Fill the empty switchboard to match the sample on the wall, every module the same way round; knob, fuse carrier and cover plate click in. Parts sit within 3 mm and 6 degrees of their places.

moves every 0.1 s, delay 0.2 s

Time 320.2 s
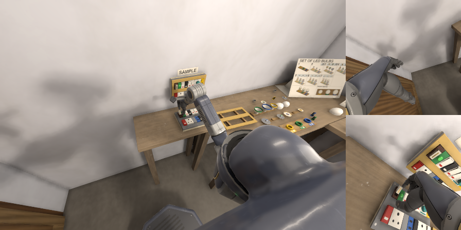C545 R515623386500600500466500594027t515518624i515576626m506543574r490540566l479539560e562617311 L384567257500600500557500418096t515512623i521394624m504394625r487393622l472396602e386559172 E465545

R500499501507478498500t500504500i500494500m500501500r499500500l499500500
R500499501508476499500t500503500i499495500l500500501
R500499501508475499500t500502500i499497500m500500501r500500501l500500501
R501499501509474500500
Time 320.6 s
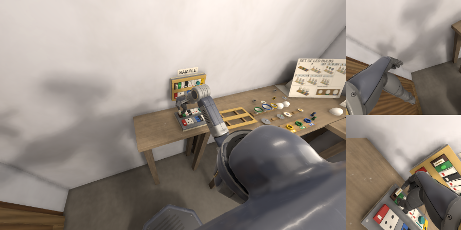C545 R514623386501600510441493580015t515526624i516568625m506543574r490540566l478539559e564618309 L384567257500600500557500418096t515512623i521394624m504394625r487393622l472396602e386559172 E465545

R501498501509473501500t500506499i501493498m500500499r500500499l500500499
R500499501508474499500t500501500i500499500m500501500r500500499
R501500501508475497500t500503499i500496499m500500499e508491506
R500502501509475495500t501508498i501492498m500500498r500501498l501501498
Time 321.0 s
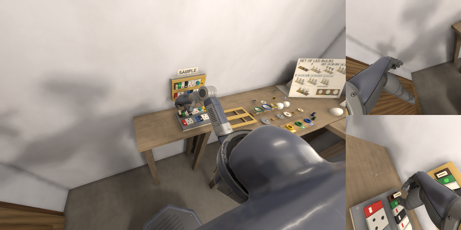C545 R514622387496598521417485554012t515527624i515565625m506543574r490540566l478539560e567618308 L384567257500600500557500418096t515512623i521394624m504394625r487393622l472396602e386559172 E465545

R500502501510475493500t500501500i500499500m500500501r500500501l501500500
R499502501510476493500t500505499i501496499m500500499r500500499l501500499
R500502501510477494500t499495502i499507502m500500502r500500501l500500501
R500502500510479495500r500500501l500500501
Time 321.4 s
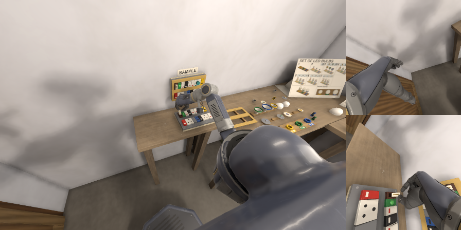C545 R514623389493594533401488511004t516533623i516559624m506544573r490540565l479539558e570614310 L384567257500600500557500418096t515512623i521394624m504394625r487393622l472396602e386559172 E465545

R500502500509481496500
R501502500508485497500
R501501501506488499500
R501500500504492499500
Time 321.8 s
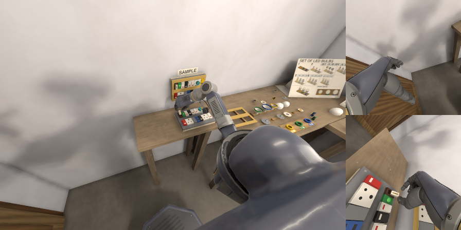C545 R513624390488590542402495482010t515529624i515564625m506544574r490540566l479539559e570611313 L384567257500600500557500418096t515512623i521394624m504394625r487393622l472396602e386559172 E465545

R501500500503495499500
hold
hold
R500499499
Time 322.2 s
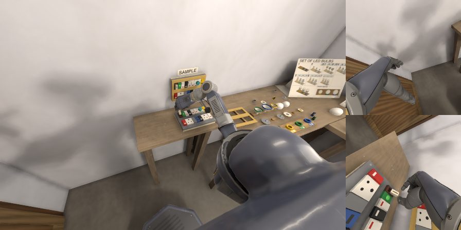C545 R513624390484587547405499469011t515529624i515565625m506544575r490540566l479539560e571611314 L384567257500600500557500418096t515512623i521394624m504394625r487393622l472396602e386559172 E465545

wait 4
R500507499e502500498
R499513499
R500514499
R501511499
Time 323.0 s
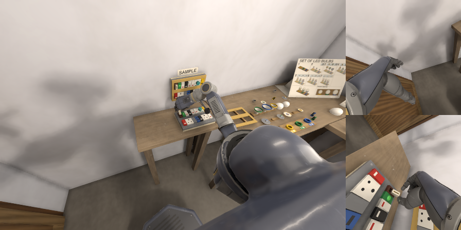C545 R513627390484587547405499469011t515529624i515565625m506544575r490540566l479539560e571611314 L384567257500600500557500418096t515512623i521394624m504394625r487393622l472396602e386559172 E465545

R501507499
R501504499
hold
hold
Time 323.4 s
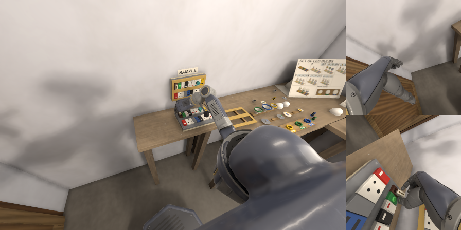C545 R513631390484587547405499469011t515529624i515565625m506544575r490540566l479539560e570613312 L384567257500600500557500418096t515512623i521394624m504394625r487393622l472396602e386559172 E465545

hold
hold
hold
R499499499
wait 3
Rt500506500i500495500
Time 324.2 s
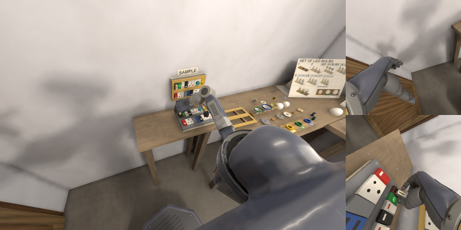C545 R512631390484587547405499469011t515529624i515565625m506544575r490540566l479539560e570613312 L384567257500600500557500418096t515512623i521394624m504394625r487393622l472396602e386559172 E465545

hold
Ri500495500
Rt500505500i501494500
Rt500505500i501495500
Rt500501500i500497500
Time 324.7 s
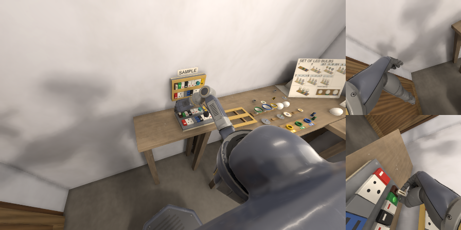C545 R512631390484587547405499469003t515534625i516560626m506544574r490540566l479539560e570613312 L384567257500600500557500418096t515512623i521394624m504394625r487393622l472396602e386559172 E465545

Rt501507497i501493497m500500499r500500499l500500499
Rt502514495i502487495m500500497r500500497l500500497
Rt502519493i503483493l501500497
Rt502518494m500500497r500500497
